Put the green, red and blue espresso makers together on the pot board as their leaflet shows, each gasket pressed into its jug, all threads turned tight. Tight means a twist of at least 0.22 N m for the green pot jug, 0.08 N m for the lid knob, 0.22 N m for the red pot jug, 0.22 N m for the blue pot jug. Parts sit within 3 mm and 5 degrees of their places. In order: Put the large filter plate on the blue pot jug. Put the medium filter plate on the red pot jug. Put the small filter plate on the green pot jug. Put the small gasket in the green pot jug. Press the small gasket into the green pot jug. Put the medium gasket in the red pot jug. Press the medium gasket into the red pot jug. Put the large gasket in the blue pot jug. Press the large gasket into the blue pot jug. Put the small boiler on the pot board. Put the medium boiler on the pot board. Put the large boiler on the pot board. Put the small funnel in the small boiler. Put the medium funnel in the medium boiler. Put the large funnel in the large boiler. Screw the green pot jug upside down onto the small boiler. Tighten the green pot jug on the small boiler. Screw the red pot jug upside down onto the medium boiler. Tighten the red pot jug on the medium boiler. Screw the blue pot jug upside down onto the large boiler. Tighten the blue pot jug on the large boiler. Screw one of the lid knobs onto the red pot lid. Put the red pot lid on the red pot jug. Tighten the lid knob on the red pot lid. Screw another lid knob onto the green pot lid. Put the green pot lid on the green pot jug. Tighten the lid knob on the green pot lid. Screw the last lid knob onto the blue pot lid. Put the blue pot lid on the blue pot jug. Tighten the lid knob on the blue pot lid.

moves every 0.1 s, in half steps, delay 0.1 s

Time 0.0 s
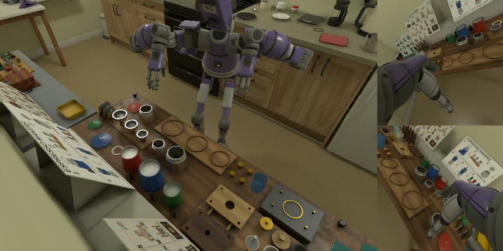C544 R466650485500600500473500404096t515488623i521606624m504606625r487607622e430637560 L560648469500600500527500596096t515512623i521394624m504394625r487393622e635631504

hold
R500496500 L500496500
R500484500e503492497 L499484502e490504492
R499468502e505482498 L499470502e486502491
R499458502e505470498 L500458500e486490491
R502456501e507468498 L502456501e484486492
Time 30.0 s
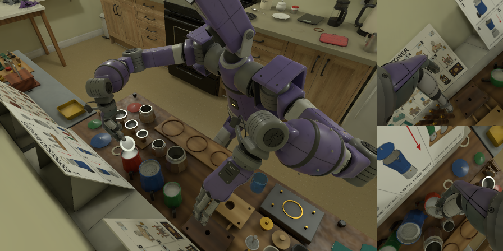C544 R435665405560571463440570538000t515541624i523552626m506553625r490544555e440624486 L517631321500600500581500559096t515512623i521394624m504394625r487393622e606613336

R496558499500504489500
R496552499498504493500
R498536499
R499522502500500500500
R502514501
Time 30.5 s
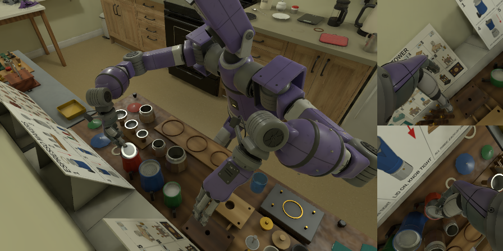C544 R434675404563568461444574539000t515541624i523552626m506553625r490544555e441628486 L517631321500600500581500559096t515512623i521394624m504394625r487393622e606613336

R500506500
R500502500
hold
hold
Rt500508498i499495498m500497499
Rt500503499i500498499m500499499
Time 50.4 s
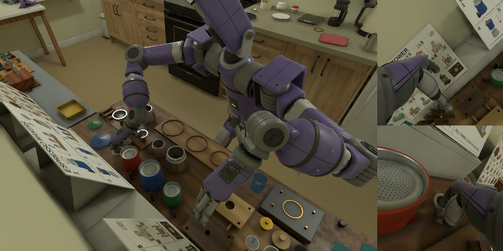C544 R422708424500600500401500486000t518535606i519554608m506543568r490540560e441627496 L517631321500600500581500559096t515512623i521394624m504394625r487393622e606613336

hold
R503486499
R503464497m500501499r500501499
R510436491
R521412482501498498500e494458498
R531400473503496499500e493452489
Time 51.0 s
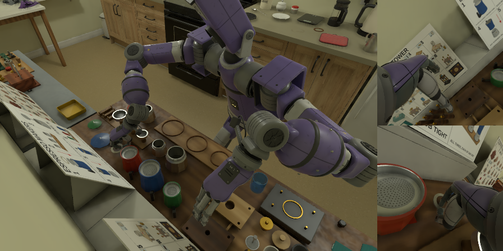C544 R423702424500600500401500486000t518535606i519554608m507544565r490542558e441624497 L517631321500600500581500559096t515512623i521394624m504394625r487393622e606613336

R538402465503494499500e494454475
R548422454501492496500e495462460
R564448440502490494500e497476437
R576470429504488495500e499488419
R582484425504488495500e504496410
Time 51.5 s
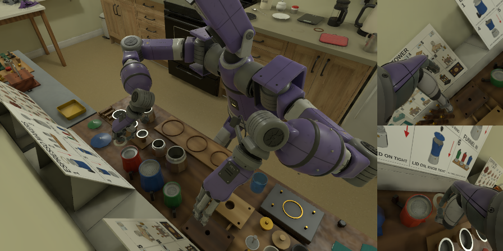C544 R434678414502600500402502480000t518535606i519554608m507544565r490542558e440613488 L517631321500600500581500559096t515512623i521394624m504394625r487393622e606613336

R583490423502488494500e510498406
R583490423503488492500e517498404
R584492426503488492500e522500408
R584490424500486494500e527500412
R582496425500486494500e535502413
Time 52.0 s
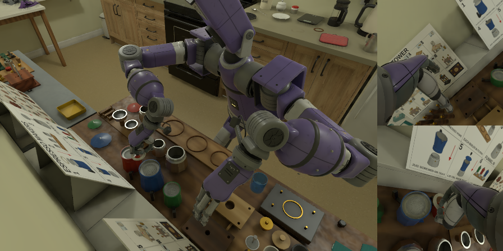C544 R456674393507600504405508470000t518535606i519554608m507544565r490542558e443612463 L517631321500600500581500559096t515512623i521394624m504394625r487393622e606613336

R583498423502488494500
R582506425502488494500
R579516428500488494500
R572520434498490495500e549514433
R552518450499492497500e538516454
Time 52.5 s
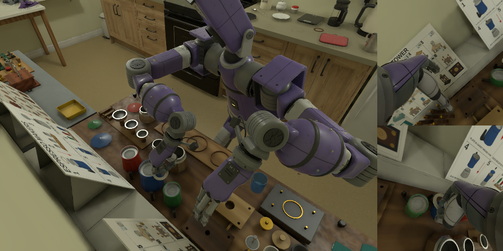C544 R482675371512599507411514457000t518535606i519554608m507544565r490542558e455615440 L517631321500600500581500559096t515512623i521394624m504394625r487393622e606613336

R532512469499494497500e525522473
R513506488t500504499
Rt500503499i500497498m500500501r500500501
Rm500500502
Rm500500503r500499502
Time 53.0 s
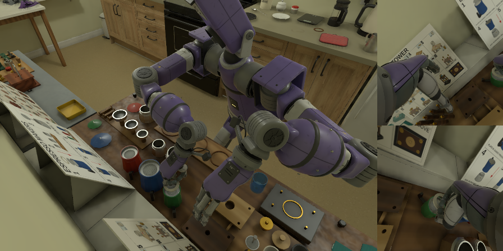C544 R490678363514599507413516454000t517535607i519554608m507544565r490542558e461618433 L517631321500600500581500559096t515512623i521394624m504394625r487393622e605614336

hold
hold
R503526503
R505550504499500497500
R502544501
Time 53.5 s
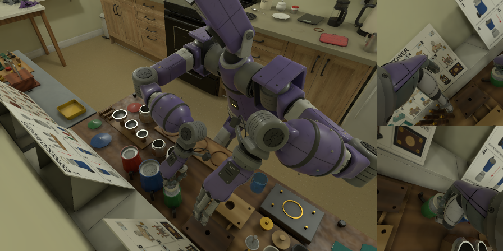C544 R490680364514599507413516454000t517535607i519554608m507544567r490541560e461620433 L517631321500600500581500559096t515512623i521394624m504394625r487393622e606614336

R496528499
R494514498
R496506499
hold
hold
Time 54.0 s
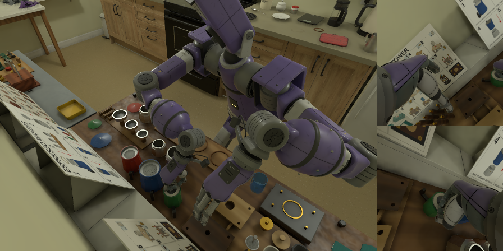C544 R489687364515599507413516454000t517535607i519554608m507544567r490541560e461624434 L517631321500600500581500559096t515512623i521394624m504394625r487393622e606614336

Rt500502499i500498499r500500501
Rt500501500i500499500r500500501
Rt500499500i500501500r500500499
Rt500498500i500502500r500500499
Rt500497500i500503500
Rt500495500i499508500m500500502r500499503
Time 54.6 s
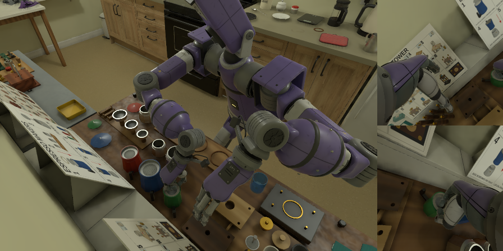C544 R489687364515599507413516454000t517534607i519554608m507544567r490541560e461624434 L517631321500600500581500559096t515512623i521394624m504394625r487393622e606614336

Rt500497500r500499505
Rt500499500m500500502
Rt500501500m500499505r500500503
R498488499r500500502
R497476497499500504500
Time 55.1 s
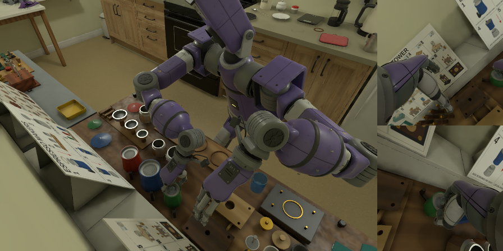C544 R489687364515599507413516454008t517531607i518563608m507544571r490540564e461624434 L517631321500600500581500559096t515512623i521394624m504394625r487393622e606614336

R490470492495500513500r500500501
R484470490491500518500e503498497
R484476490491498518500e503510499
R488486492495500515500e503506499
R494492494e503504497
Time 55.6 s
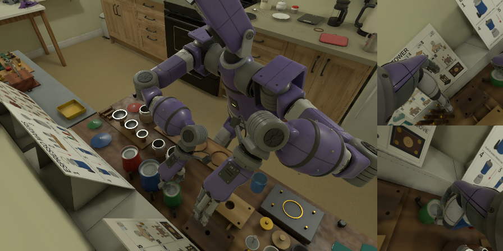C544 R486680362504600502412504453007t517531606i518563608m507543574r490540566e461623433 L517631321500600500581500559096t515512623i521394624m504394625r487393622e606613336

hold
hold
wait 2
Rt500499501i500501502m500500501
Rt501493509i499510511m499501512
Rt501480517i500524517m498512533
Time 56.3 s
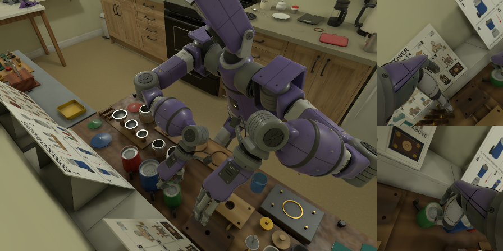C544 R485679361500600501412501453007t517531606i518563608m507543574r490540566e462623433 L517631321500600500581500559096t515512623i521394624m504394625r487393622e605614336

Rt501466516i504536513m499542547
Rt500467508i505531504m500555538
Rt497476500i506518499m502550518
hold
Ri502502500m501512499
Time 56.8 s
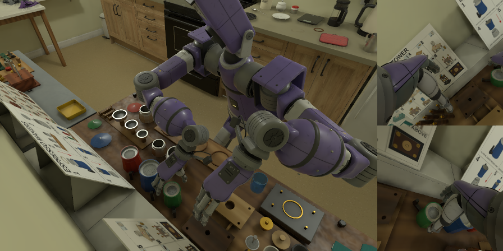C544 R485679361500600501412501453091t518493624i522604624m506595626r490540566e462623433 L517631321500600500581500559096t515512623i521394624m504394625r487393622e605614336

hold
Rt499508501i500493501m500497500
R500506500t500514501i500488501m500490500
R500512500497500501500t500516501i500488500m500488500e501520504
R500512500t500513500i500489500m500488500e500528506
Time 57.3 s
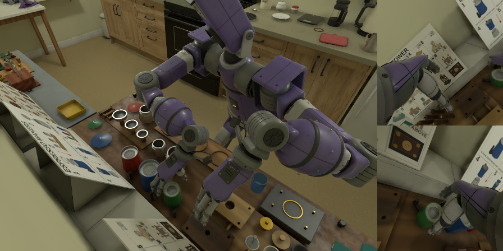C544 R485680361500600501412501453090t515496624i524599626m506602625r490540566e462623433 L517631321500600500581500559096t515512623i521394624m504394625r487393622e605614336

R499510502t500513500i500488500m500488500e501522504
Rt500515500i500487500m500488500e501512503
Rt500514500i500488500m500488500
Rt500511500i500488500m500488500
Rt500509500i500488500m500488500
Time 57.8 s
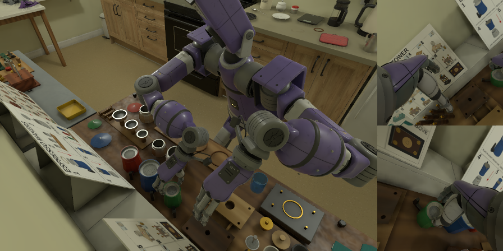C544 R485681361500600499412500453049t515517624i524579625m506582625r490540566e462628434 L517631321500600500581500559096t515512623i521394624m504394625r487393622e606613336

Rt500507500i500490500m500488500
Rt500502500i500495500m500495500
Rt500502500i500497500m500495500
Rt500504499i500497499m500498499
Rt500501500i500499500m500497500
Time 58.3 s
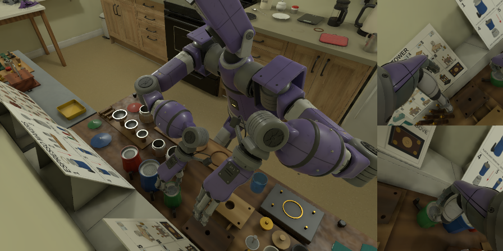C544 R485682361500600500412500453027t515526624i524567625m506569625r490540566e462628434 L517631321500600500581500559096t515512623i521394624m504394625r487393622e606613336

Rt500508498i500496499m500496499r500500499
Rt501517495i499491498m499492497r500500497
Rt500504500i500499500m500498500r500501500
Rt500493502i500504501m500503501r500500501
Rr500500502
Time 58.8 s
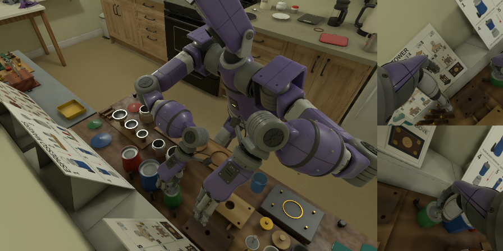C544 R485682361500600500412500453007t516538621i523560624m506561623r490540564e462628434 L517631321500600500581500559096t515512623i521394624m504394625r487393622e606613336

hold
hold
R500504500
R501514498
R501524498503500499500
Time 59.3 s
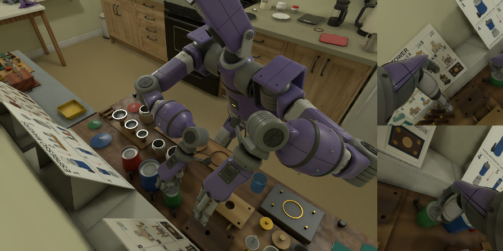C544 R485682361500600500412500453023t515528624i523566625m506566625r490540566e462628434 L517631321500600500581500559096t515512623i521394624m504394625r487393622e606613336

R500522500
R500516500
R500518500
R500520500m500501501
R499520502t500501500
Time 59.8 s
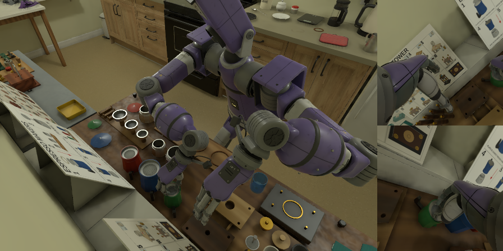C544 R485685361500600500412500453023t515527624i523565625m506565624r490540566e463630433 L517631321500600500581500559096t515512623i521394624m504394625r487393622e606613336

R499522502i501501501
Rm501503502
R499522502
Rm501504502
Rm500504502
Rt500502500i501502500m500505502
hold
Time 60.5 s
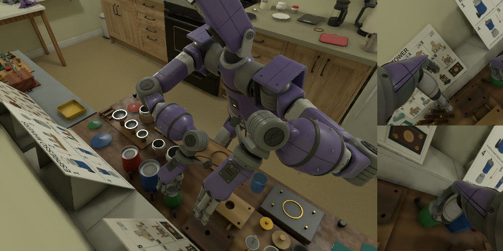C544 R485685361499600500412499453022t515527624i524565625m506564625r490540566e463630433 L518631322500600500581500559096t515512623i521394624m504394625r487393622e606613336

R499502497500500500500t500504500i500498500m500500501
R498504499t501509498i499496499m500497499
R497504501501498498500t503523492i498488496m499489495r500500497
R499496504t504534485i497482494m499483492
R500484500t503524489i498487496m499488495r500500497
R501464498t501510496i499493498m500495499r500500497
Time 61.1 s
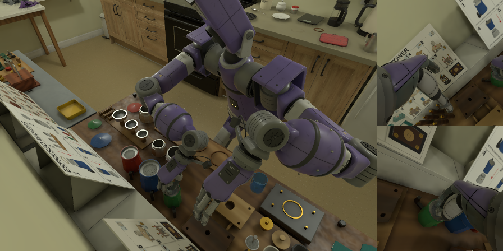C544 R485685361500600500412500453000t516542620i523558623m506558622r490540564e462630434 L517631321500600500581500559096t515512623i521394624m504394625r487393622e606614336

R500452500t499482506i501506502m501510505r500500503
R498456499
R500470500i501506502
R500482500
Rt500498501
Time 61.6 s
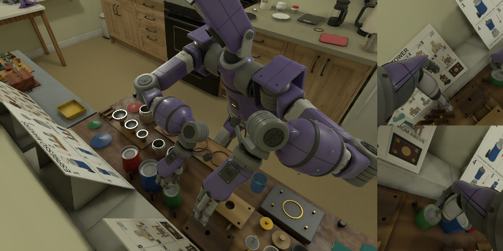C544 R485675361500600500412500453013t515533623i523561625m506561625r490540566e462626433 L517631321500600500581500559096t515512623i521394624m504394625r487393622e606613336

hold
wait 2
Li499500500m500508500r500502501
Li497500500m500530494r500525500
Li495500500m501553474r501555484
Li495500500m502552453r502560458
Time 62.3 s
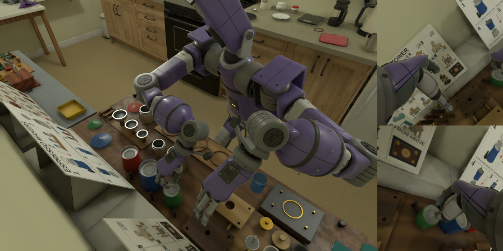C544 R485674361500600500412500453016t515531624i524562625m506562625r490540566e461625433 L517631321500600500581500559096t515512623i521394624m504398625r488395622e606613336

Lm502531457r502539446
Lm501510474r501512463
Lr501502483
Lr501500495
hold
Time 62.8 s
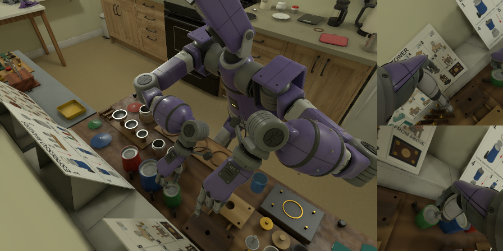C544 R485674361500600500412500453016t515531624i524562625m506562625r490540566e461625433 L517631321500600500581500559072t515512623i515395624m506456575r490459569e606613336

Lr500500499
Li500502501
R486490522e481488519 L519512483500498500500t500494502i500512502
R460474558500498500500e454480552 L550532456500496500500t500489501i500517499
R443464582e438478578 L572542441500494500500t500489501i500514497
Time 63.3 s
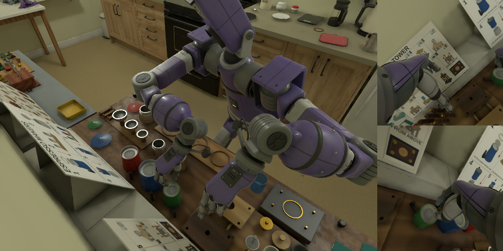C544 R483673364500600500412500452016t515531624i524562625m506562625r490540566e460625435 L520633318500600500580500560065t515510624i515402626m506457575r490460566e607613337

R442462585500498500500e442480585 L575544438500494500500t500489500i500510490
R439462587502496501500e446478593 L574546435500492500500t500491496i501510484
R441462583e456480593 L572546436500492500500t500489489i501511486
R439462587503496499500e461478603 L576546436500492500500t500488483i501510492
R443462584e469478606 L573544437500494500500t500491486i501510498
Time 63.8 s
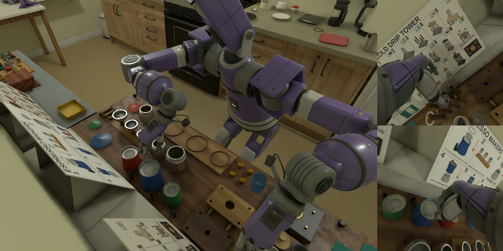C544 R468663385500600500413499450016t515531624i524562625m506562625r490540566e445619459 L539644302500600500577499564038t516492621i516422609m506457575r490460566e625604349

R442462585500498500500e478478611 L574546435500494500500t501489491i501511500
R442462585500498500500 L575548433498492499500t501490497i500505500
R442462585502496501500 L573546437498492499500t501489499i500504500
R442464585503496499500 L573546437500494500500t500497500i500503499
R443464584 L573546439500494500500t500495498i502510496m500500497r500500498
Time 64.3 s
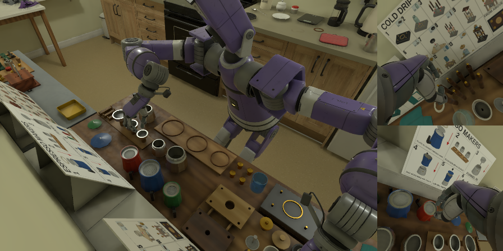C544 R452653409500600500415499447016t515531624i524562625m506562625r490540566e440614490 L559657285500600500572500569016t517476606i517433608m506457574r490460566e629601353

R441462583500498500500e524482611 L571552438498492499500t500502500i500501500m500499500r500500499
R443462584500496500500e533482603 L561564447498494499500t501497500m500500501r500500501
R442462585502496501500e539486599 L550582456498496499500t501497499i500501500m500500501r500500501
R440462585 L538592465498496499500t501489496i502510495m500500497r500500498
R443464584500498500500 L532596471500496500500t500499500i500501500m501500500r500500499
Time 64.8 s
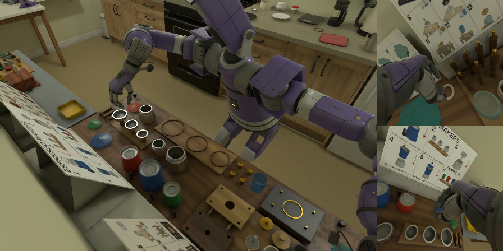C544 R435642434500600500417500444016t515531624i524562625m506562625r490540566e447610520 L578676269500600500568500573008t517471605i518438607m506457574r490460566e626606350

R440462585500496500500 L528586476i499495502m500500501r500500501
R443464584 L521564482498498499500
R450468574500498500500 L512540489r500500501
R461476556500498500500
R477486534
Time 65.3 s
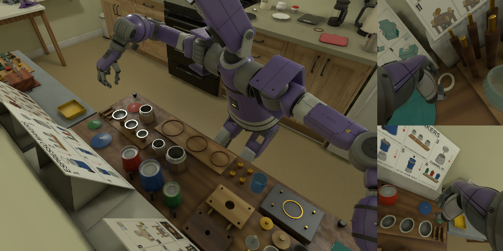C544 R420632456500600500418500442016t515531624i524562625m506562625r490540566e459609538 L584694264500600500567500574009t517471606i518435608m506457574r490460566e619614344

R491494514 L500500500
hold
hold
hold
L499504502
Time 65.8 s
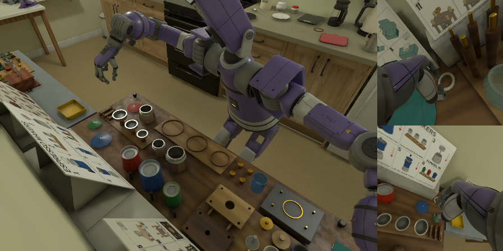C544 R418631459500600500419500442016t515531624i524562625m506562625r490540566e461609540 L584694264500600500567500574010t517471606i518435608m506457574r490460566e619614344

L500524500
L500544500
L500548500
L500544500
L502534501
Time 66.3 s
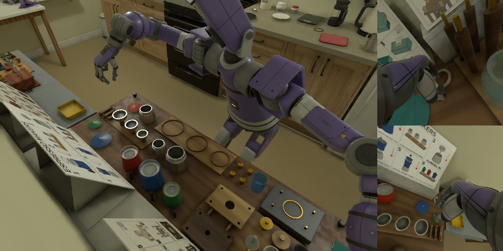C544 R418631459500600500419500442016t515531624i524562625m506562625r490540566e461609540 L583701264500600500567500574010t517471606i518435608m506457574r490460566e616617342

L500522500
L500514500
L500510500
L500504500
hold
